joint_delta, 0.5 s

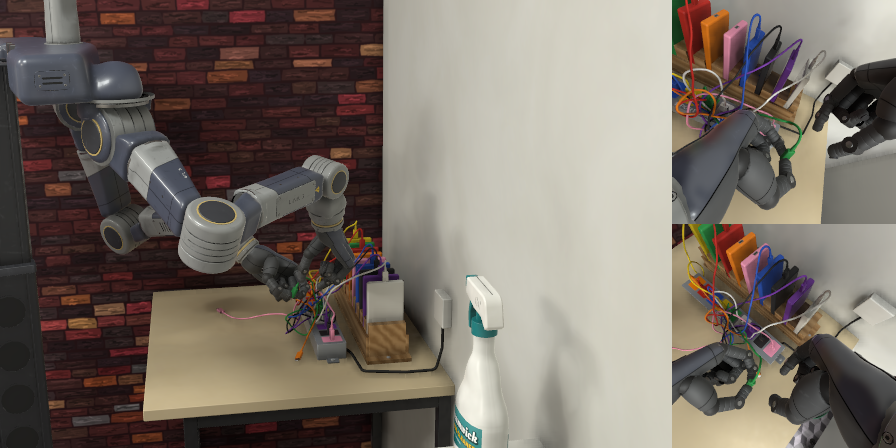R joints 69 66 -88 98 76 -79 35, 428 -235 183, -45 31 -84, 89 4 -46, 17, tips 15 25 124, 15 69 125, 6 44 75, -10 40 66, -22 39 59. L joints -3 18 -59 91 -3 -53 108, 403 -197 133, 0 -83 -56, -92 -22 32, 0, tips 18 -36 106, 19 -53 108, 6 -45 62, -10 -43 56, -22 -42 51. Torso joints 673. Base. Camera -204 -1754 739, 40 88 -26, 91 -41 -1

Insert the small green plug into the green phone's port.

R499482486505492517457496t500504499i500496499m500500499r500500500l500500499 Lt501495499i501506497m500500500r500500500l501501501 B500500500
